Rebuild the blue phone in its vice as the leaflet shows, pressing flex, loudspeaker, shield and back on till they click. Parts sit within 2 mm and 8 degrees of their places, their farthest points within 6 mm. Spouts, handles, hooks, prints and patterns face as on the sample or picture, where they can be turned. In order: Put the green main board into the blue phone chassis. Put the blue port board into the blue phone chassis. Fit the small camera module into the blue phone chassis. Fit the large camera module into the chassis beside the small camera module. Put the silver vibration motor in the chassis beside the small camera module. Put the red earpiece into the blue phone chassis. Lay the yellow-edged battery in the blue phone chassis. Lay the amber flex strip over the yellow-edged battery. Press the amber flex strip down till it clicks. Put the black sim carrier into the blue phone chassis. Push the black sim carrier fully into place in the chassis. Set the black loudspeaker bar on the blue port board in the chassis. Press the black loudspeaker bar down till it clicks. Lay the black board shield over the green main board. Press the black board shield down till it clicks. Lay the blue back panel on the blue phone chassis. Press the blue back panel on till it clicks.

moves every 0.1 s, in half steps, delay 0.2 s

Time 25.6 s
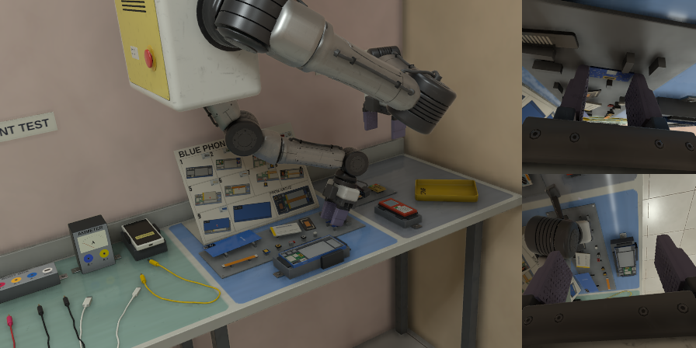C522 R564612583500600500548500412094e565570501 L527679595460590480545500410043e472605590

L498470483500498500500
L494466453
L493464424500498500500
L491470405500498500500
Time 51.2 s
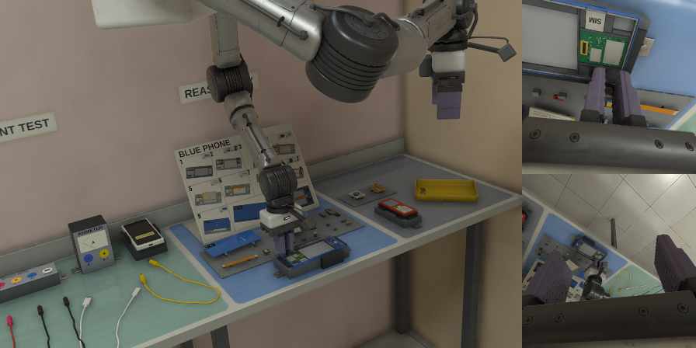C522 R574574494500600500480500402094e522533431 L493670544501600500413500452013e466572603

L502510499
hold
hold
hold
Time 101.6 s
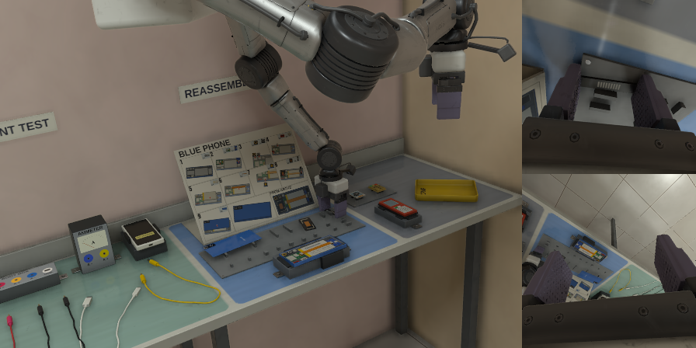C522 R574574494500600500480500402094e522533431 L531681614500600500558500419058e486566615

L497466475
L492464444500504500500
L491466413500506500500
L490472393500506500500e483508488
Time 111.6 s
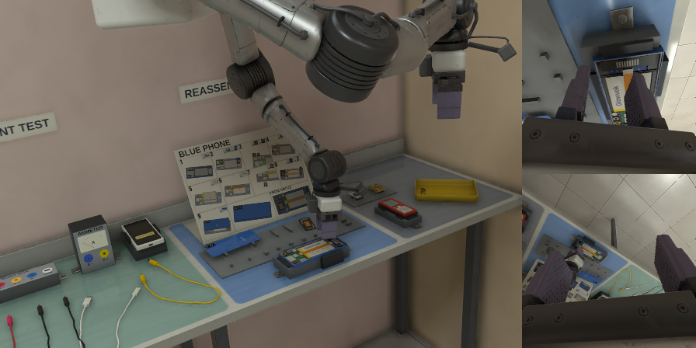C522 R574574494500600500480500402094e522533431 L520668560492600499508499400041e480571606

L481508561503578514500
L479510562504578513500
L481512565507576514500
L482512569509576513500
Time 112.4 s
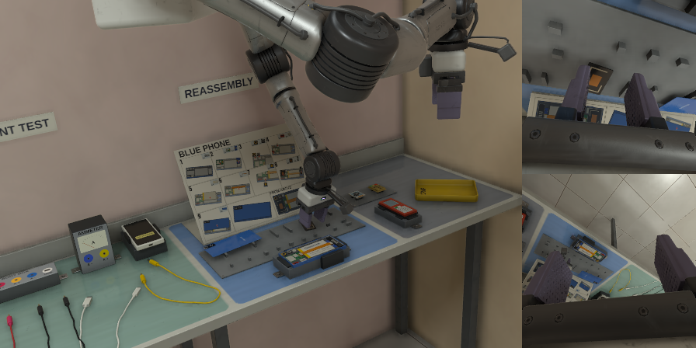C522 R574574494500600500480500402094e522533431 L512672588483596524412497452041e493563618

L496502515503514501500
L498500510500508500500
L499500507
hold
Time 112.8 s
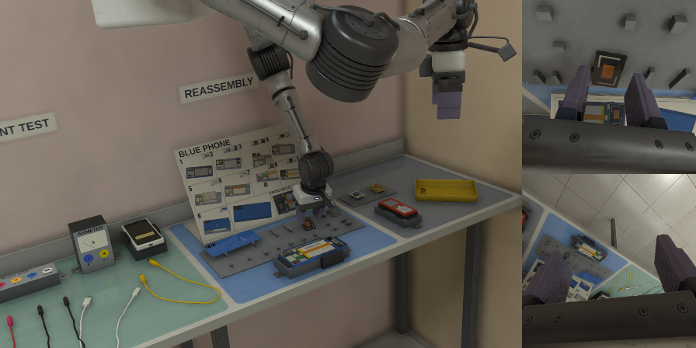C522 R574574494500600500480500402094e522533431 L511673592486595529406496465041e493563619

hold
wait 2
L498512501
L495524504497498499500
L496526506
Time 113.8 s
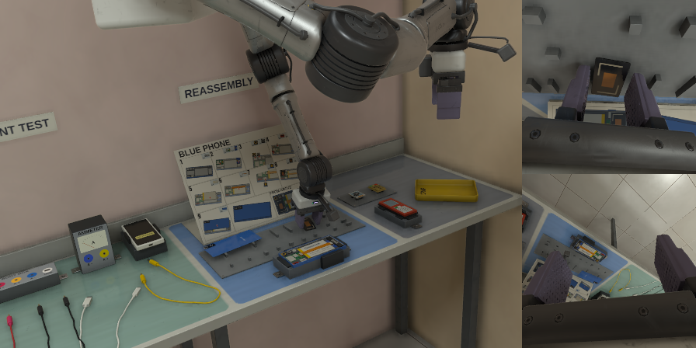C522 R574574494500600500480500402094e522533431 L511678594486595527406496465041e492564617

hold
L500500500500500500488
hold
hold
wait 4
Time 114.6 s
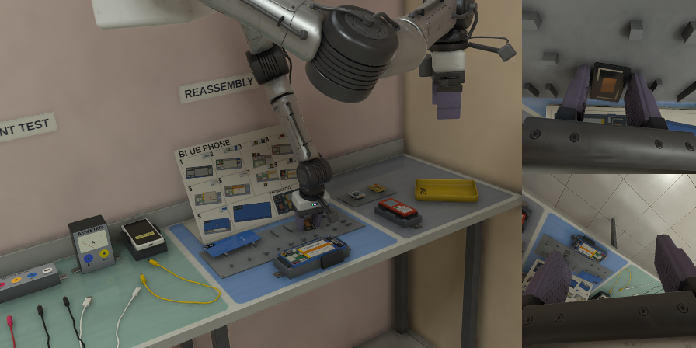C522 R574574494500600500480500402094e522533431 L510679594486595527406496465041e492565616

hold
hold
hold
L493494499500500500495
L492486497
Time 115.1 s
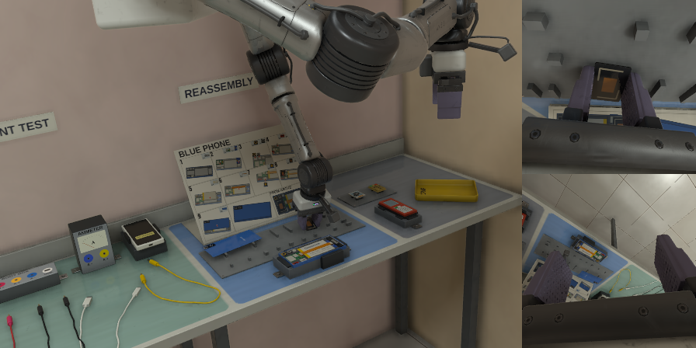C522 R575574494500600500480500402094e522533431 L511679595487595527406497465033e492564616

L491476487497498499500
L495470471495496498500
L489468441491494495500
L481470416488494495500
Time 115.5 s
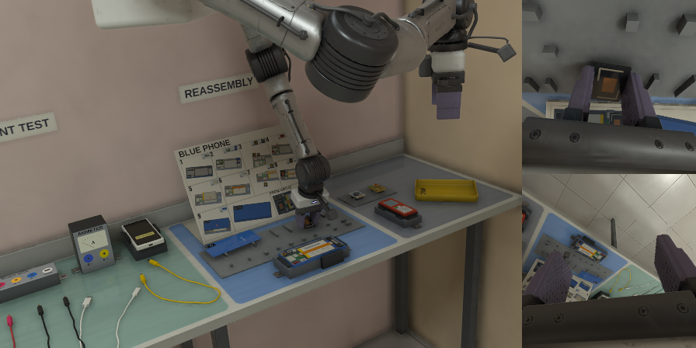C522 R574574494500600500480500402094e522533431 L510676594487596526407497465033e492563618

L477474398488494493500e489510487
L479478392487492491500e490516476
L478484391488492493500
L476490392486492494500
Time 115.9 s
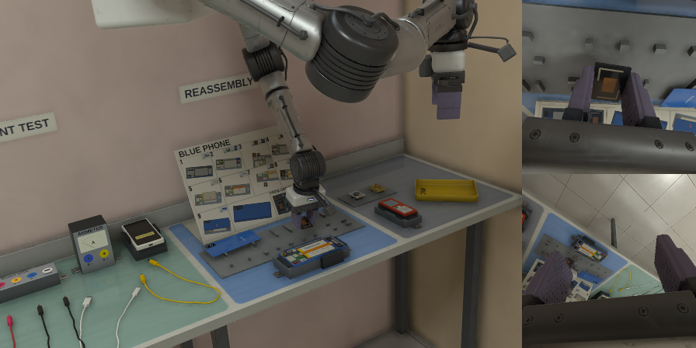C522 R574574494500600500480500402094e522533431 L507670578490598518408498461033e489564619

L476496392487492491500
L478500395487492491500
L480508405488494493500
L484516426490494494500
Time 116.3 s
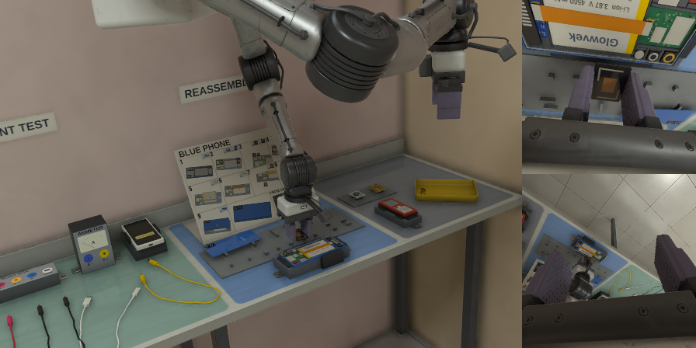C522 R574574494500600500480500402094e522533431 L502667555495600508410499456033e486568610

L491520458493496495500
L496518482
L501514497
L502508499
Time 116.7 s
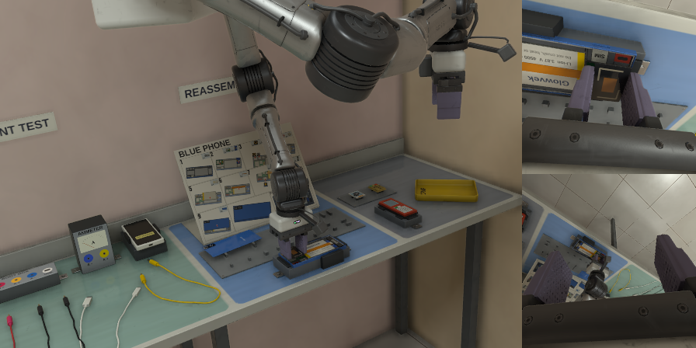C522 R574574494500600500480500402094e522533431 L498671539500600500412500452033e481573599

L500504500
hold
hold
hold
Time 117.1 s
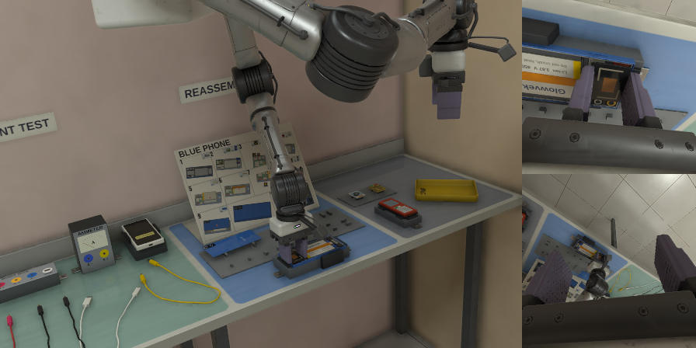C522 R574574494500600500480500402094e522533431 L498672538500600500412500452033e482573598

hold
L503500501
hold
hold
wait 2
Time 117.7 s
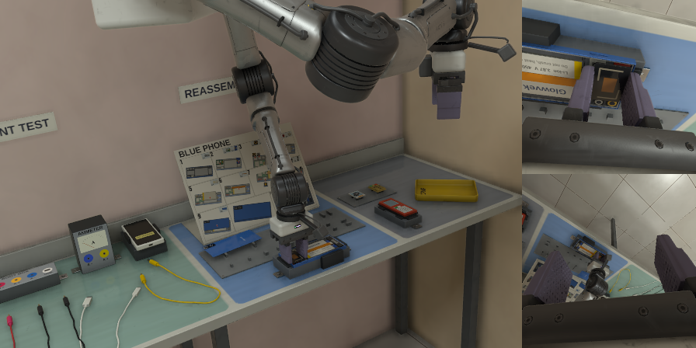C522 R574574494500600500480500402094e522533431 L499672539500600500412500452033e482573598

L500500500500500500510
L500500500500500500506
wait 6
L500498500
L500496500500500500475
hold
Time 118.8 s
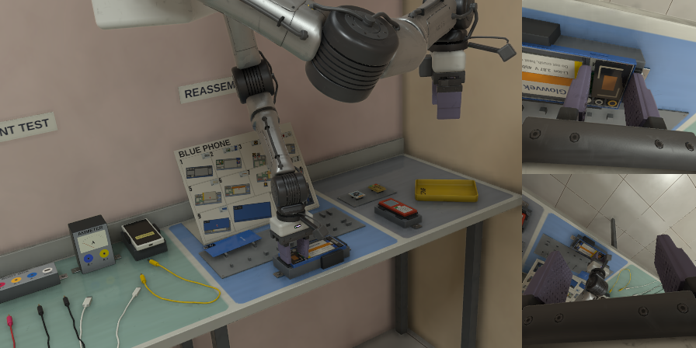C522 R574574494500600500480500402094e522533431 L499672539500600500412500452039e482573598

L501500502
L501500502
hold
hold
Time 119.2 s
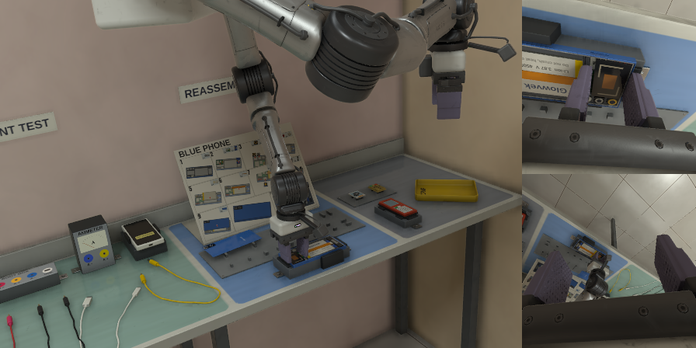C522 R574574494500600500480500402094e522533431 L499672539500600500412500452033e482573599

hold
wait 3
L502502499
hold
hold
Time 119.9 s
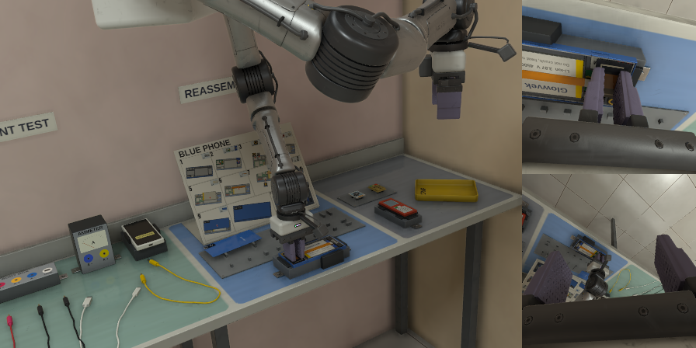C522 R574574494500600500480500402094e522533431 L499672539500600500412500452014e482573599

L498502501
L498506501
L500508500
L500512500
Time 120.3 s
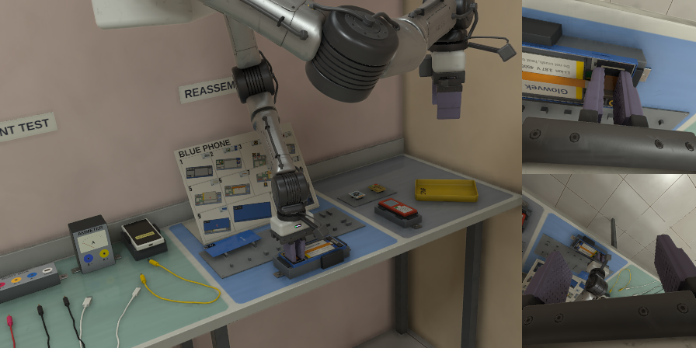C522 R574574494500600500480500402094e522533431 L499672539500600500412500452014e482573598

L500516500
L500516500
L500518500
hold
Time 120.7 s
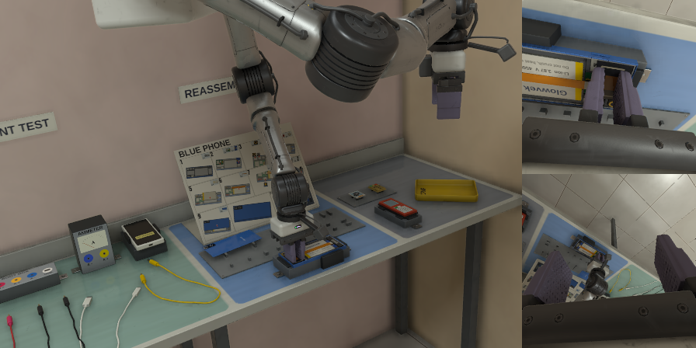C522 R574574494500600500480500402094e522533431 L499673539500600500412500452014e482573598

hold
L500512500
L500504500500500500540
L500494500500500500540
L497482504500504500540
L486476513500524500540
L473478527500548500540
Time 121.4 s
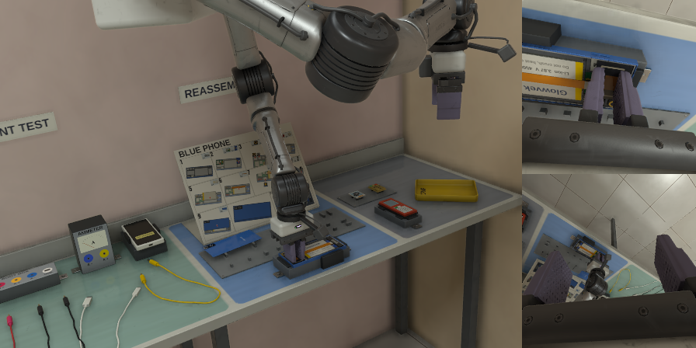C522 R574574494500600500480500402094e522533431 L499672539500600500412500452014e482573598

L459488538500562500540e518482547
L445496547500570500540e518480545
L436504556500572500536
L434508557500572500500
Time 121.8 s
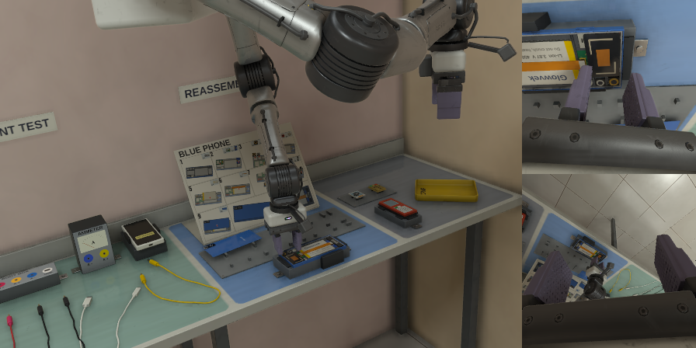C522 R574574494500600500480500402094e522533431 L492668545500600500401500485047e485569609

L432514560500572500500
L428516562500572500500
L425516566500570500500
L426516567501566502500
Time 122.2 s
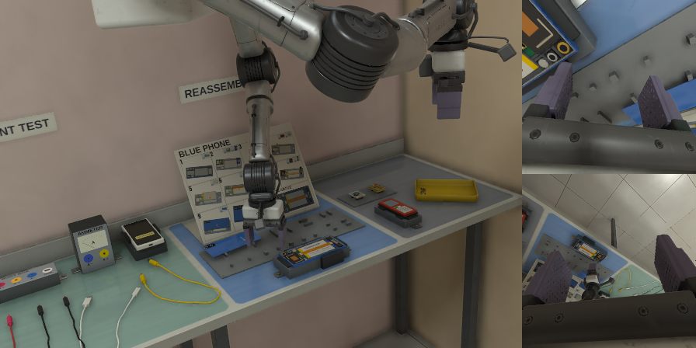C522 R574574494500600500480500402094e522533431 L478670557500600500407500538078e485566615

L430514561501558502500
L440512554500548500500
L454508538498534501500
L471504523500520500500
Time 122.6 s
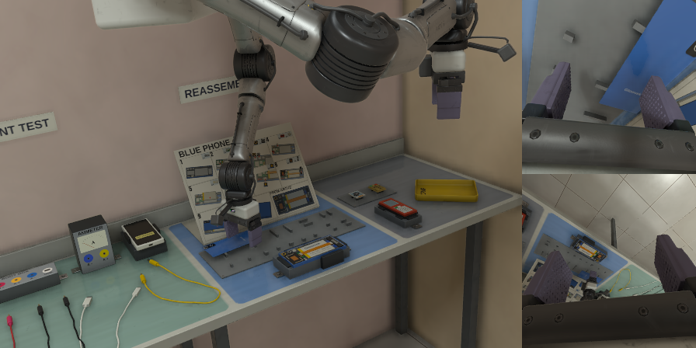C522 R574574494500600500480500402094e522533431 L465673569500600501431500572078e483565619

L486502512500510500500
L493500508
L498500505
L500500500500500500500
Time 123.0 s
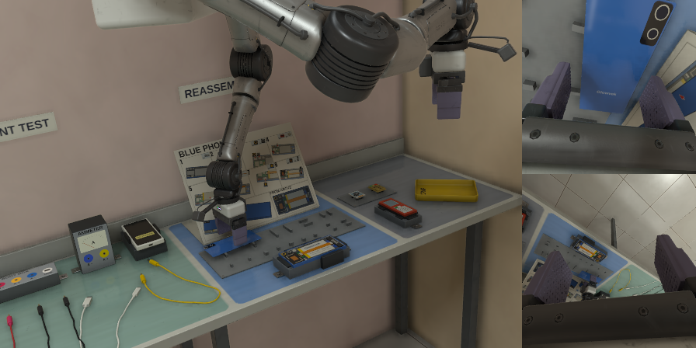C522 R574574494500600500480500402094e522533431 L458674575500600500445500583078e481564620

hold
hold
hold
L499510498
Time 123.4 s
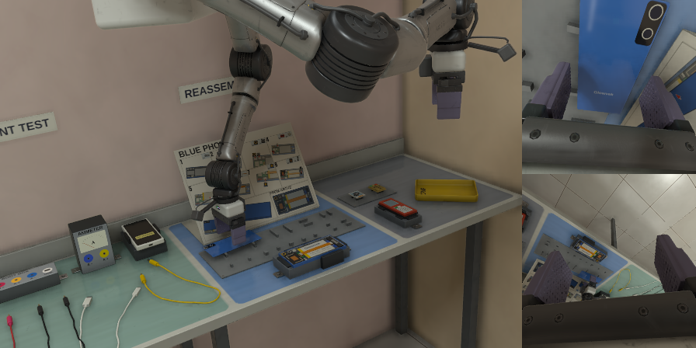C522 R574574494500600500480500402094e522533431 L457674575500600500445500584078e481564621

L499520498500502500500
L498522496
L499516498
L500510500
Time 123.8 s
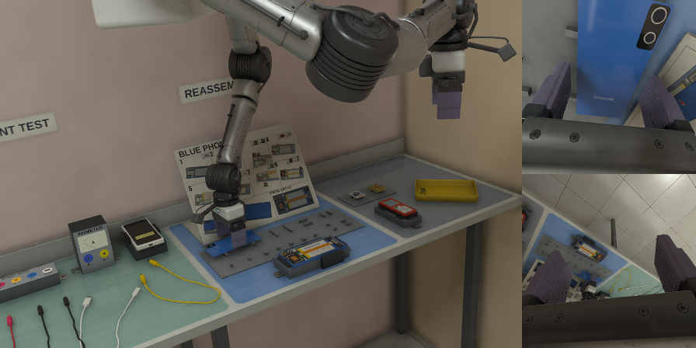C522 R574574494500600500480500402094e522533431 L457677575500600500446500584078e481565619

L500508500
hold
hold
hold
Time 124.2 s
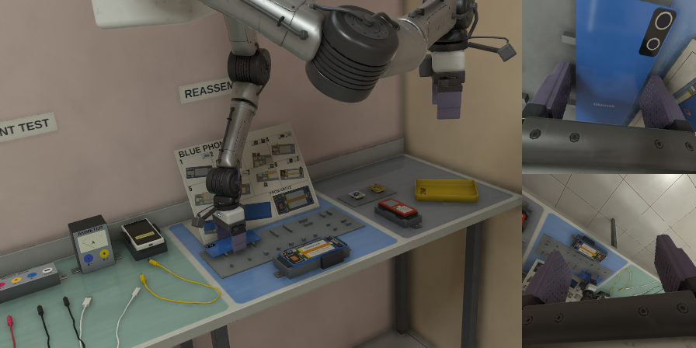C522 R574574494500600500480500402094e522533431 L457679575500600500446500584078e480566617

L500500500500500500487
hold
hold
hold
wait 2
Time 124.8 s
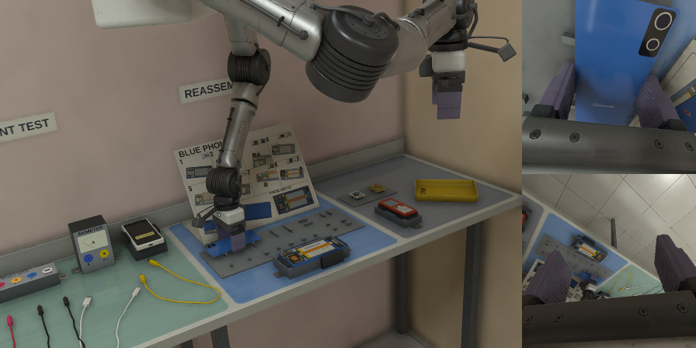C522 R574574494500600500480500402094e522533431 L457679575500600500446500584068e480566617

L500500500500500500495
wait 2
L500494500e508498503
L502486499e512496507
L514476493
L531468485
L559468471500502500500
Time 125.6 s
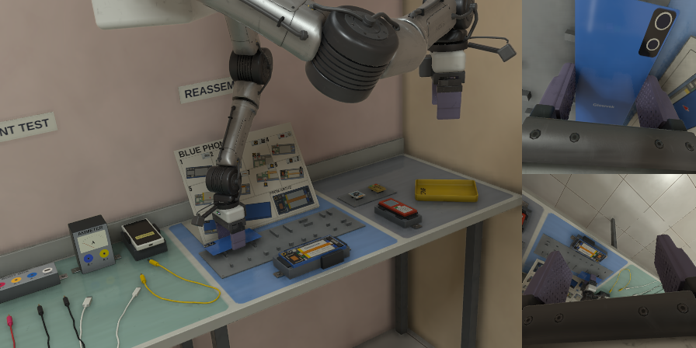C522 R574574494500600500480500402094e522533431 L457677575500600500446500584068e481566617

L584470457500504500500
L597474448500504500500
L600480449
L598486450500504500500
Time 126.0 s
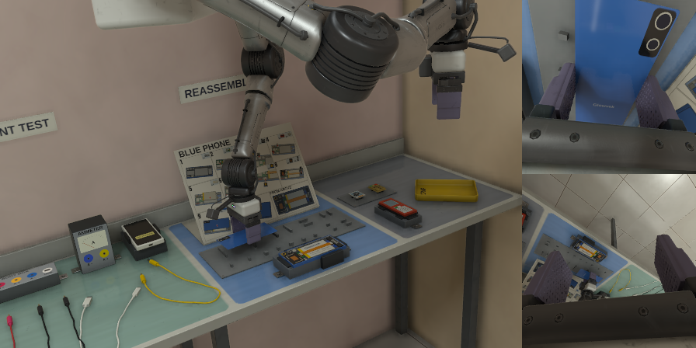C522 R574574494500600500480500402094e522533431 L474670566500600500448500585068e493563618

L599490447
L601494446500504500500
L598500450e559496453
L588508452500502500500
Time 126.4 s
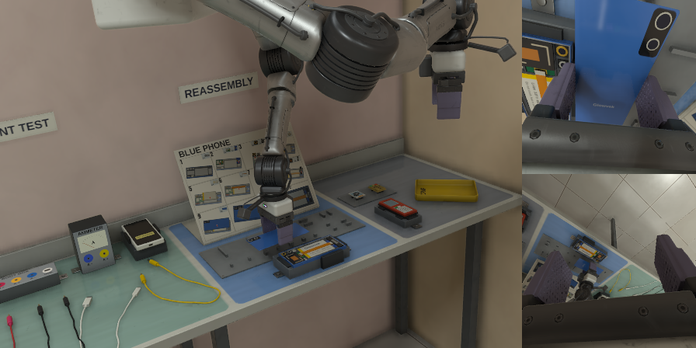C522 R574574494500600500480500402094e522533431 L492667557500600500449500586068e502563614

L575514461500502500500
L544518476
L520518490500502500500
L504514498
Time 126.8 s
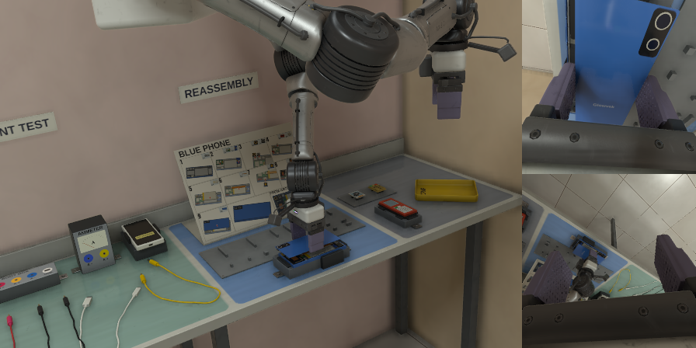C522 R574574494500600500480500402094e522533431 L509669548500600500451500587068e512562603

L501510502
hold
hold
hold
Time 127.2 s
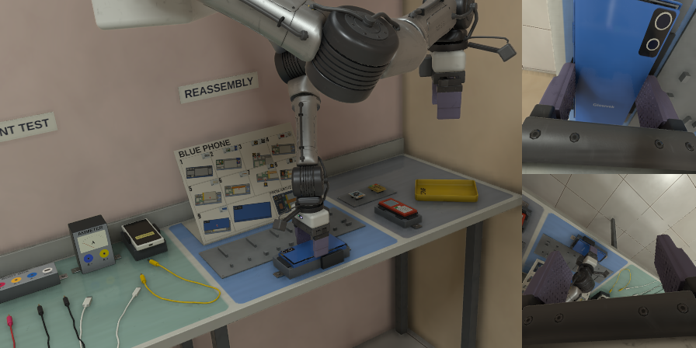C522 R574574494500600500480500402094e522533431 L511672548500600500452500588068e513563600

hold
hold
L501500497
L501500497500500500510
L501500497500500500506
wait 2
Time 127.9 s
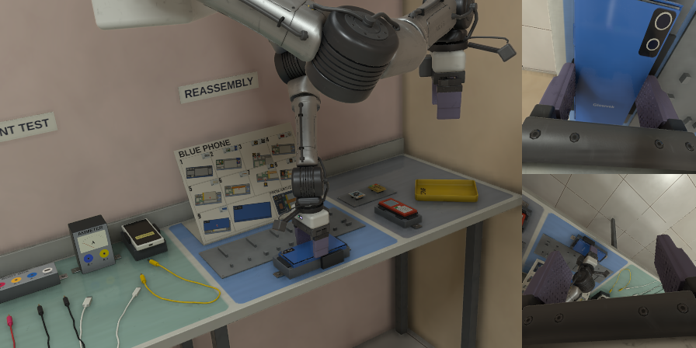C522 R574574494500600500480500402094e522533431 L510672547500600500452500588068e513563600

hold
hold
hold
hold
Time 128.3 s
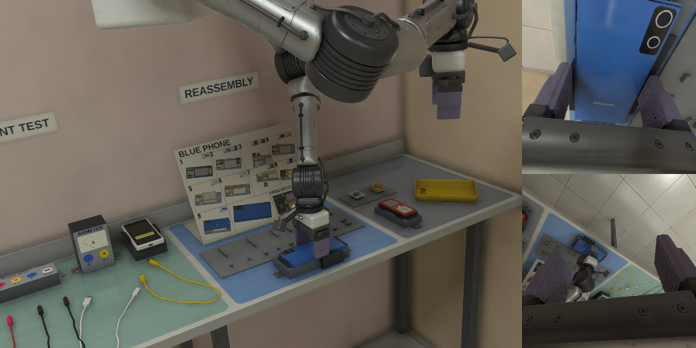C522 R574574494500600500480500402094e522533431 L511672547500600500452500588074e513563600

L500498500
L500494500500500500470
hold
L501498502
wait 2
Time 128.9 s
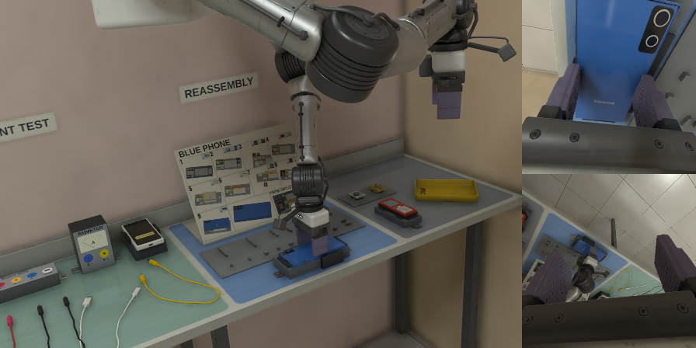C522 R574574494500600500480500402094e522533431 L511671547500600500452500588056e513563600

hold
hold
hold
L501502502
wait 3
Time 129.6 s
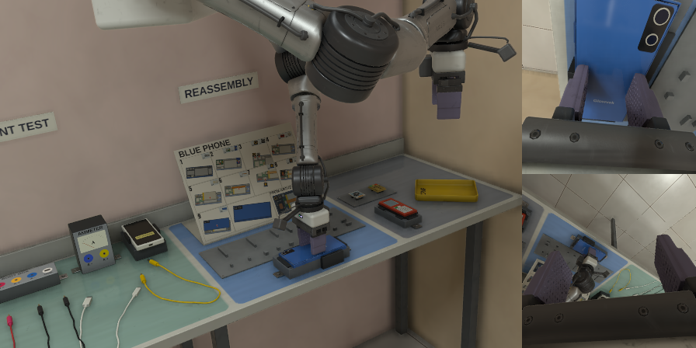C522 R574574494500600500480500402094e522533431 L511672547500600500452500588044e513563600

hold
L500502500
L500504500
L499508498
L499512498
L499516498
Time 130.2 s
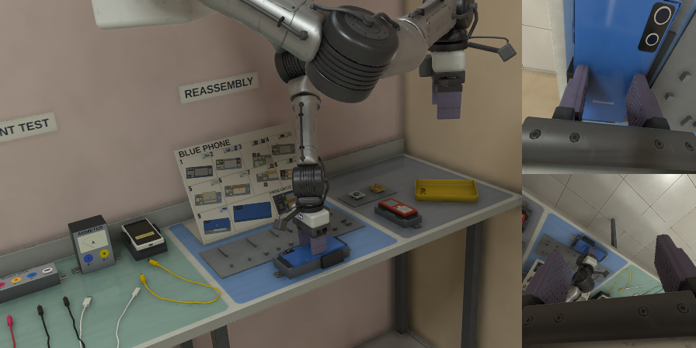C522 R574574494500600500480500402094e522533431 L511672547500600500452500588044e513563600

L497518499
hold
L498520501
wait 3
L497522499
L497524499
L497526499
hold
hold
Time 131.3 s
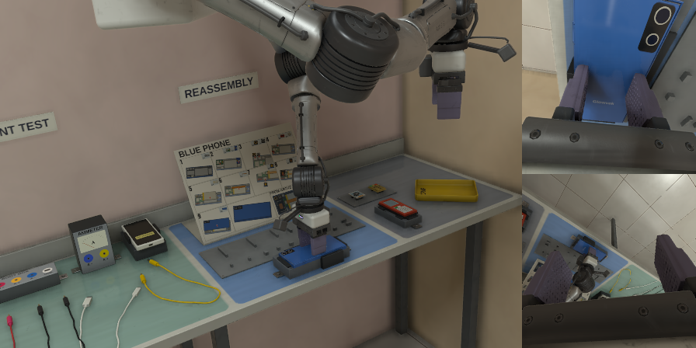C522 R575574494500600500480500402094e522533431 L511672547500600500452500588044e512564600

hold
L499514498
L499498498500500500540
L505472496500500500540
L513442491500500500540
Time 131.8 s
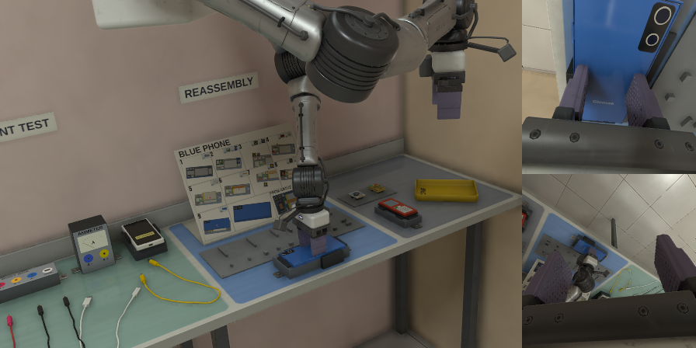C522 R574574494500600500480500402094e522533431 L511672548500600500452500588044e513564600

L531422485500500500540
L541418475500500500540
L540428474
L534442479
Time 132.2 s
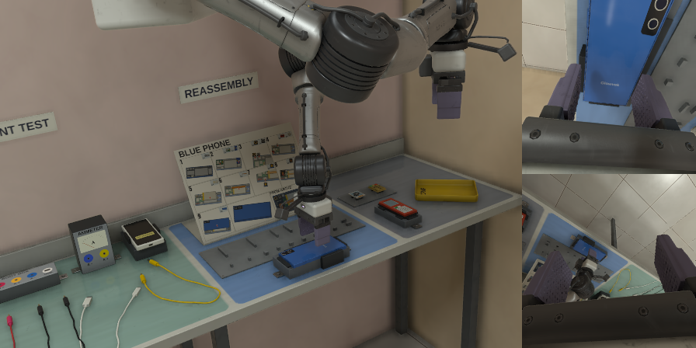C522 R574574494500600500480500402094e522533431 L515660545500600500452500588067e519558606

L521462488
L513478491
L506490495
L504494498
